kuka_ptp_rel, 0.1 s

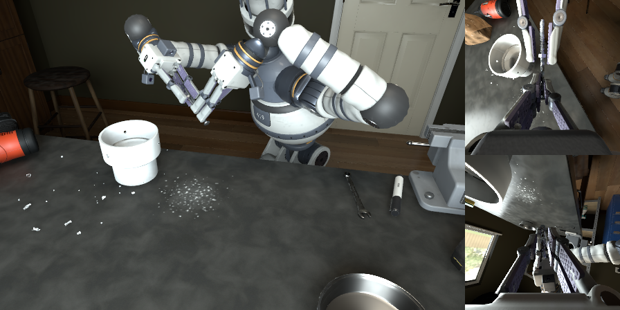R joints 123 12 114 75 -58 -65 -48, 432 148 161, -11 86 -50, -93 -26 -26, 20. L joints 154 66 91 113 -67 -80 -23, 419 205 141, 47 -40 -79, -88 -31 -36, 5. Torso joints 367. Camera 738 812 460, -46 -70 -54, -84 55 0

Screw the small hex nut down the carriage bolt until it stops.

R: PTP_REL {A1 -0.77, A2 -0.38, A3 1.22, A4 -0.35, A5 -0.72, A6 -0.82, A7 -12.59}
L: PTP_REL {A1 0.05, A2 -0.04, A3 0.02, A4 -0.11, A5 0.03, A6 -0.05, A7 -0.05}
L: GRIP(0.0)
